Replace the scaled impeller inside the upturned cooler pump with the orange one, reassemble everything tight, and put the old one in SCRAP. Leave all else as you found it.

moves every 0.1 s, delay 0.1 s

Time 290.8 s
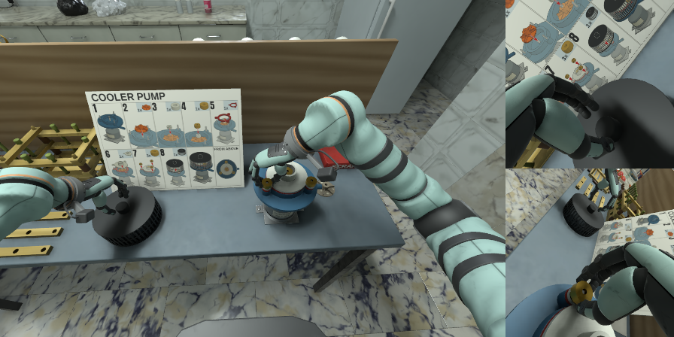C549 R507595321500600500403500526012t506528603i522552605m506552604e587588291 L413614318501600500487500401036t513485605i520437606m505437605e369580234 E498541

R501497497500520500500t510513496i497492497m499495498
R501497497500510500500t500499500i499500500m500501500
R501497497t500498500
Ri500501500m500502500
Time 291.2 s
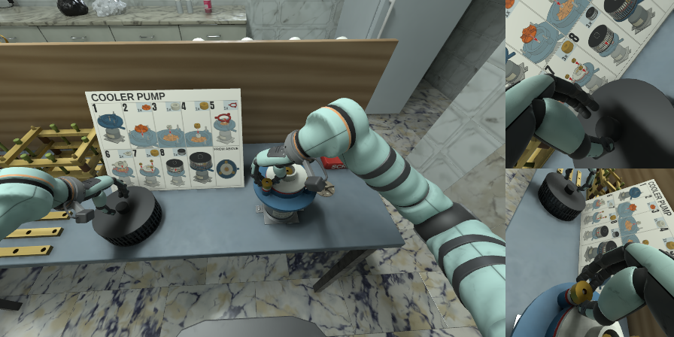C549 R507595321500600500410500543016t503525602i522554605m506555605e588589291 L413614319501600500487500401036t513485605i520437606m505437605e369580234 E498541

Rt502498500i500502500m500502500
Rt502497501i500502500m500502500
Rt505491501i500508500m500508500
R500498499t507490502i499509500m500509500
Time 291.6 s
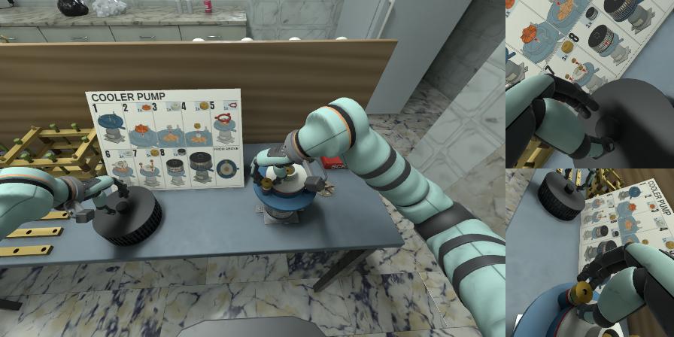C549 R507595321500600500410501543023t506522603i522557605m505558605e587588291 L413614319501600500487500401036t513485605i520437606m505437605e368581235 E498541

Rt506494501i498506500m500507500
Rm500501501
R501492499501499500500t502500500
R502484499501495500500m500498500
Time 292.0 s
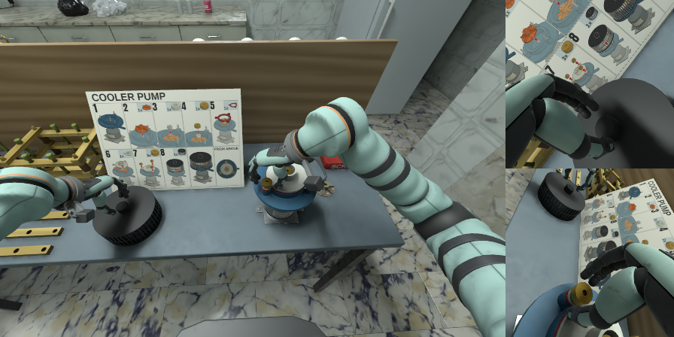C549 R507593321500600500409500542035t512516604i520563605m505564605e587588292 L413614319501600500487500401036t513485605i520437606m505437605e369581235 E498541

R509481499500481500500
R518483500499465500500
R525488501500457500500e511483503
R530494501500455500500e511480503
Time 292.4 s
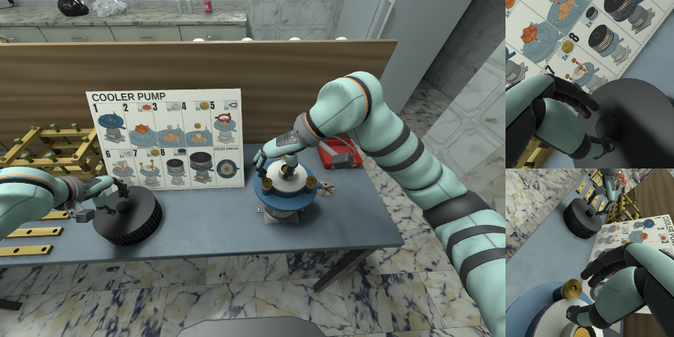C549 R515587321501600501401501489035t512516604i520563605m505563605e591581294 L413614319501600500487500401036t513485605i520437606m505437605e369581235 E498541

R532498501499455500500
R532499501499455500500
R530501501500455500500
R529503501500455499500
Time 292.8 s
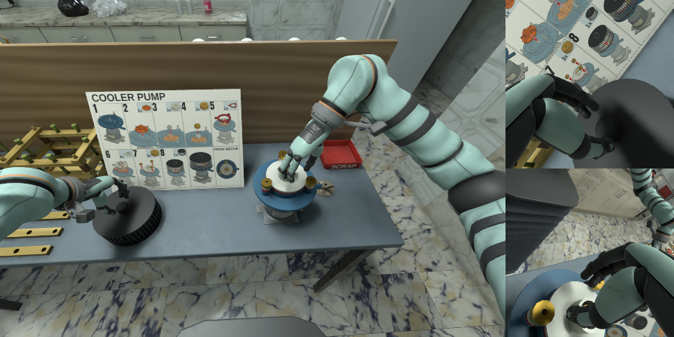C549 R527587322500600500425500434035t512516604i520563605m505563605e595567296 L413614319501600500487500401036t513485605i520437606m505437605e368581235 E498541

R521507500500464499500
R510510499500475499500
R504507499500486499500
R502502499
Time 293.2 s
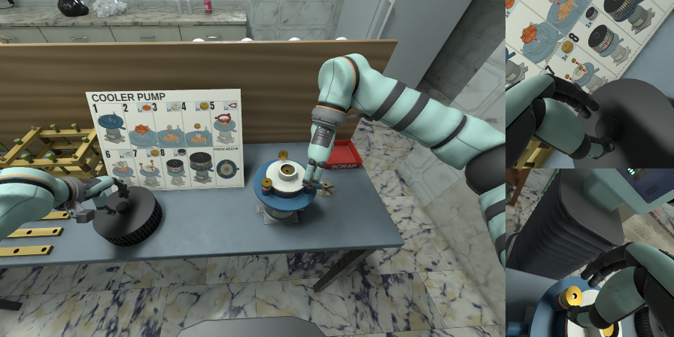C549 R533591322500600500458500409035t512516604i520563605m505563605e594558298 L413614319501600500487500401036t513485605i520437606m505437605e369581235 E498541

R501500499500499500500
hold
hold
R501502499
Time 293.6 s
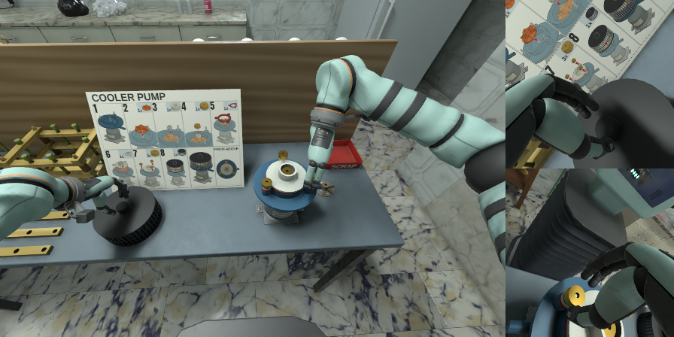C549 R533591322500600500458500409035t512516604i520563605m505563605e594558299 L413614319501600500487500401036t513485605i520437606m505437605e368581235 E498541

R500506498
R500508498501500500500
R501507499
R501503499
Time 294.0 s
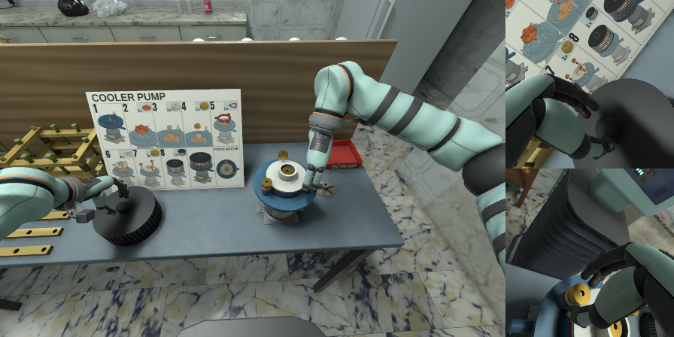C549 R533595322500600500458500409035t512516604i520563605m505563605e594560298 L413614319501600500487500401036t513485605i520437606m505437605e368581235 E498541

hold
Rt501502500i500497500m500498500
Rt501508500i500492500m500492500
Rt500507500m500494500
Rt501512498i499495499m500495499
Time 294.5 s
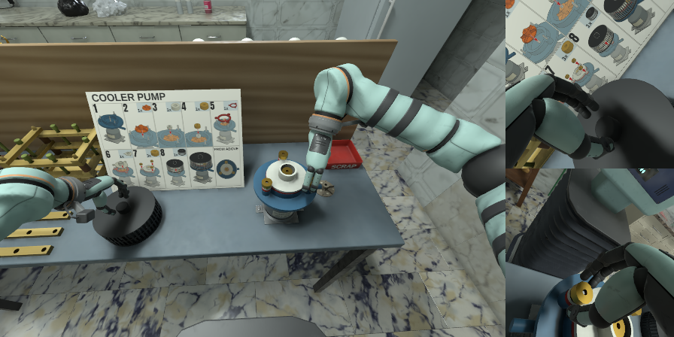C549 R533595322500600500458500409026t513520604i520559605m505558605e594560298 L413614319501600500487500401036t513485605i520437606m505437605e369581235 E498541

Rt500500501i500498500m500499500
Rt500497500i500496500m500496500
Ri500501500
Rt500502500i500499500m500497500
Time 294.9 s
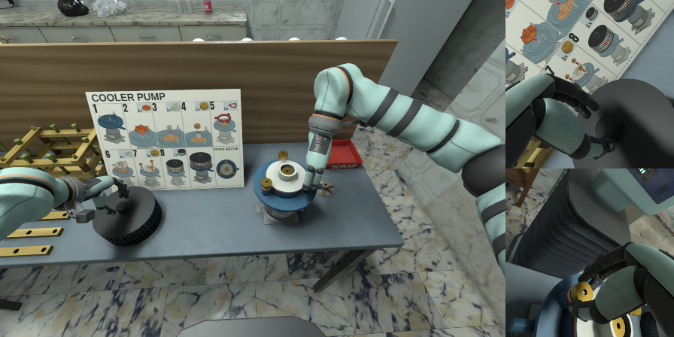C549 R533595322500600500458500409022t513520604i520555605m505554605e594560298 L413614319501600500487500401036t513485605i520437606m505437605e369581235 E498541

Rt502521494i499491498m499493497
Rt504534486i498484495m499487493
R501499499500502500500t503528488i498487495m499488494
R500499498500512500500t503530486i498485494m500486493e504513496
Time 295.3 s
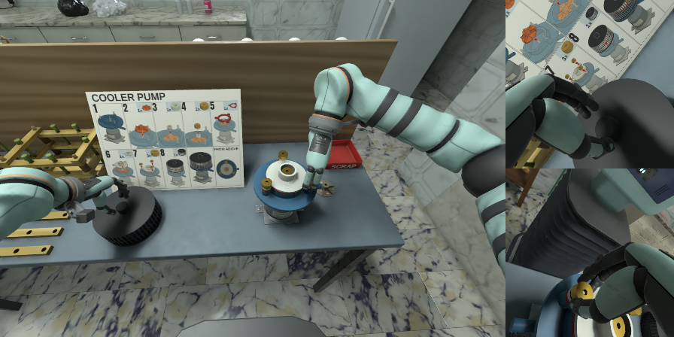C549 R533595322500600500457500410016t514525604i520553605m505554605e594560298 L413614319501600500487500401036t513485605i520437606m505437605e368581235 E498541

R500499498500524500500t502529487
R500499499500537500500t503531485m500485493
R500499499501549500500t505534483i497485494m498483492
R500499499501554501500t508534482m498482491e517538472
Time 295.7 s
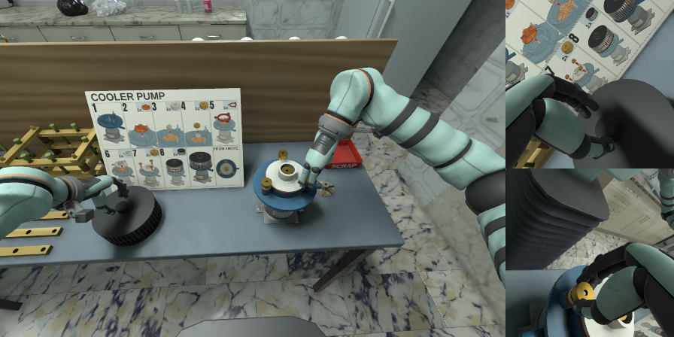C549 R533595322501600501417501445015t508526604i521551604m506555605e601572291 L413614319501600500487500401036t513485605i520437606m505437605e368580235 E498541

R499499500500554501500t510533483
R499499500500555501500t512529486i496488495m499483491
R500498500500551501500t515526489i496490496m496485494e506524479
R500498501500532501500t517523490i496492496m496487494
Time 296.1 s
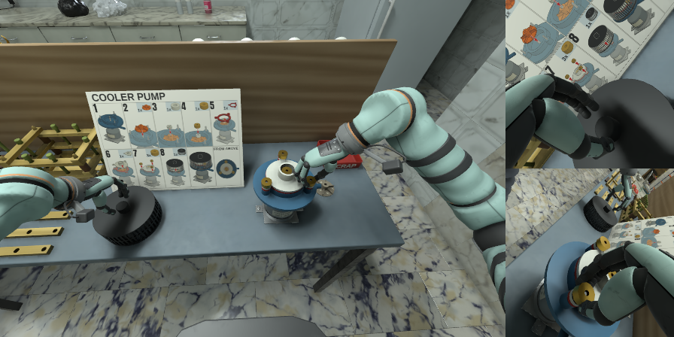C549 R533595322500600500404500527013t503527602i521550604m506556605e606585280 L413614319501600500487500401036t513485605i520437606m505437605e368581236 E498541

Rt518522492i497492497m498485493
Rt518521492i497493497
Rt518521492
R500498502501502499500t517522491i497492497m499486494
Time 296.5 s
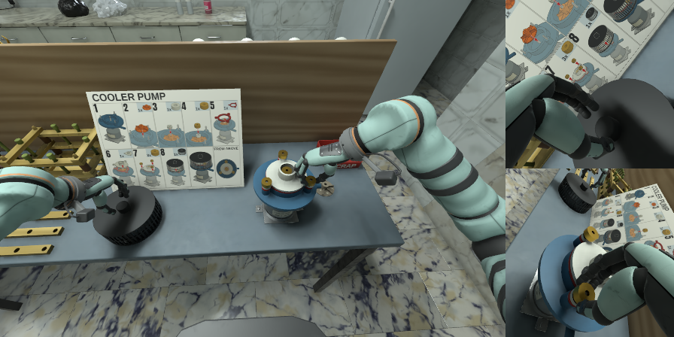C549 R533595322500600500405500531014t507526603i521551604m505555605e606587279 L413614319501600500487500401036t513485605i520437606m505437605e368581236 E498541

R500498502501511499500
R500498502500521500500t516525489i496490496m499485493
R500498502500526500500
R501498502500524500500t513520493i497492497m499488495
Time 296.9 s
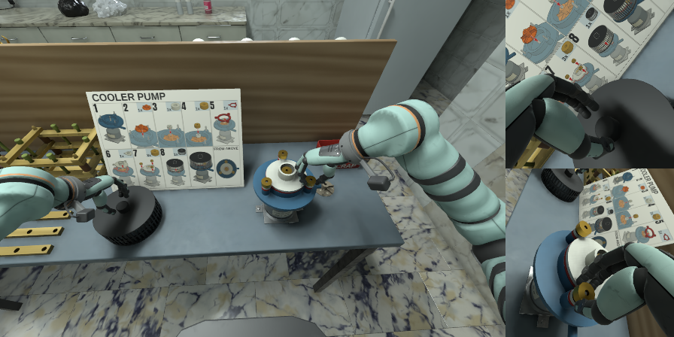C549 R532595322500600500416500554015t508526603i521552605m505555605e606588278 L413614319501600500487500401036t513485605i520437606m505437605e368581236 E498541

R501498501500515500500t505507499i499496499m500496499
R500498499t499500500i501498500m501502501
Rt499499500i501499500m501504501
R500498498t500499499i500500499m501504500
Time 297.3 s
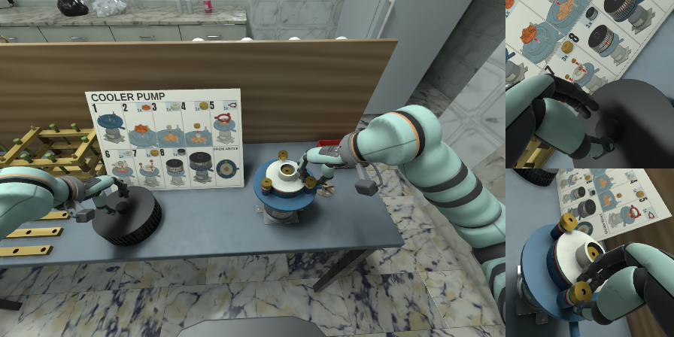C549 R533594322500600500423500564018t507524604i522553605m505555605e606588277 L413614319501600500487500401036t513485605i520437606m505437605e368581235 E498541

Rt501498499i500501499m500504500
Rt502494500i500505500m500506500
Rt504491500i500509500m500506500
Rt504493501i499508500m500503500
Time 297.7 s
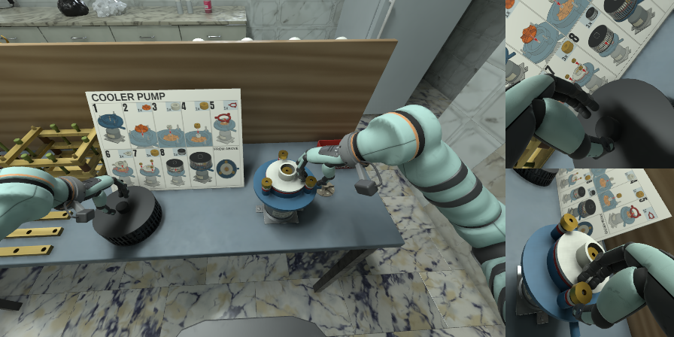C549 R533594322500600500423500564029t509518603i522558605m505562605e606588277 L413614319501600500487500401036t513485605i520437606m505437605e368581235 E498541

Rt503497501i499505500
R501495499t502500501i499501501 L500500499
R501487499 L500504501
R506481504500496500500t501501500i499500500 L499508502
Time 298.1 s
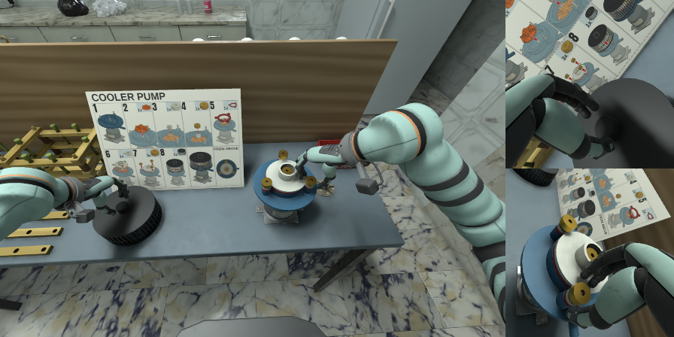C549 R533592322500600500423500564035t512515604i521563605m505562605e606586279 L413615319501600500487500401036t513485605i520437606m505437605e369581235 E498541

R518482517500487500500t501508499i499497499m500497499 L499509501
R529491527500481500500t501502500i500498500m500499500 L500509499501500501500t500495500i500505500m500504501
R535504533500479500500t501507499i500497500m500497500 L501508499t500489500i500506500m500509501
R535518534501478500500t500498501i500500501m500500501 L501506499t500494500i500506500m500510500
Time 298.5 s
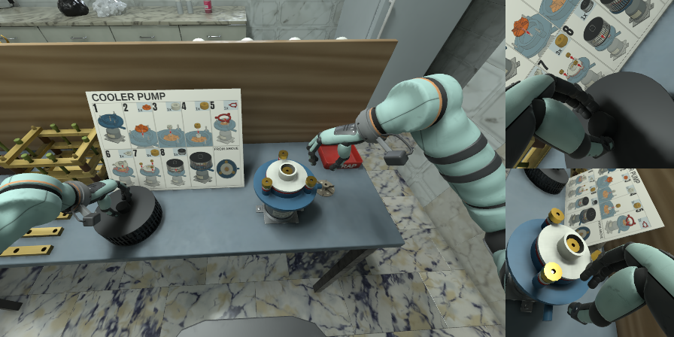C549 R544589333500600500410500543028t513520604i520560605m505561605e609581279 L413620320500600501487501401028t513481605i520440606m505440606e370584234 E498541

R530532529501478500500t500498500 L501502499t500499500i500506500m500506500
R524542523501479499500i500501500 Lt501490498i499505499m500504498
R518549517501480499500t500499500 Lt502476492i498510497m500509496
R513551512501481499500 Lt504465485i498515494m499514493
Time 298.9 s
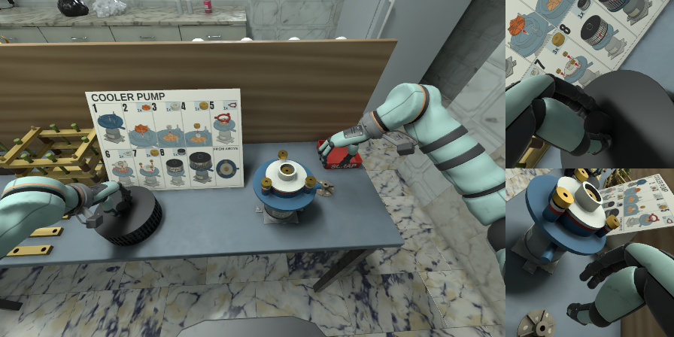C549 R555607344500600500401500511030t513518604i520561605m505561605e608581280 L413620320500600501487501401023t512479605i520444606m505444605e370585234 E498541

R510548509501482499500
R507541506501485499500e485508509 Lt504467485i498517494m499516493
R504529503501489500500
R502516500501494500500
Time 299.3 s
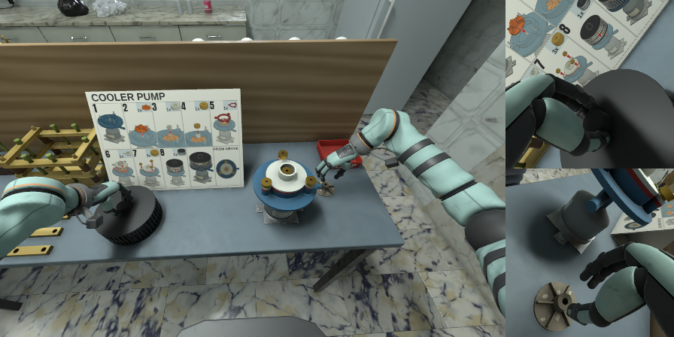C549 R558626347499600500401499488030t513518604i520561605m505561605e602584284 L413621319500600501487501401021t513477604i521443605m504444605e370585234 E498541

R500506499500498499500
R500500499500499499500
hold
hold
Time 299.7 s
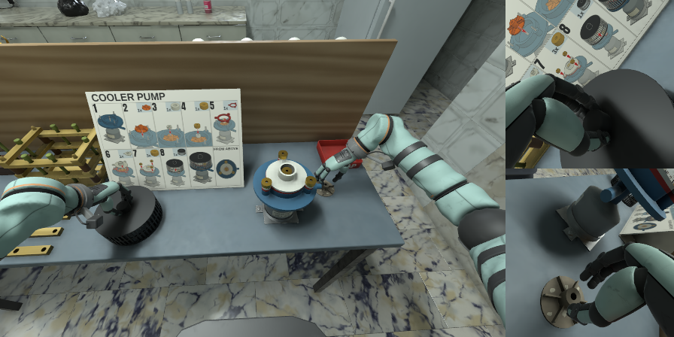C549 R558628347500600500401500486030t513518604i520561605m505561605e602584284 L413621320500600501487501401021t513477604i521443605m504444605e370585234 E498541

R499504500 L501489499
R498510500t500503500i500497500m500497500 L506478500
R498511499t500505500i500495500m500495500 L521470501
R500510499i500495500m500495500 L536465502
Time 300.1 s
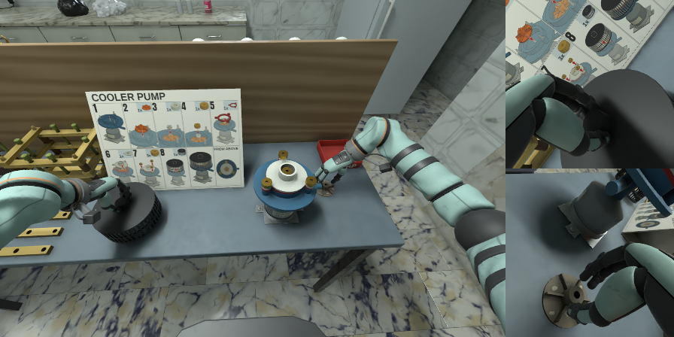C549 R558631348500600500401500486026t513520604i520559605m505558605e601586284 L417613320500600501487501401021t513477604i521443605m504444605e369581238 E498541

R501505499t500504500i500495500m500495500 L545463503e508491545
R501501499t500504500i500495500m500495500 L549462503e513491551
Rt500504500i500496500 L549462503e518487555
Rt500500499i500499500m500499500 L549462503e523482556
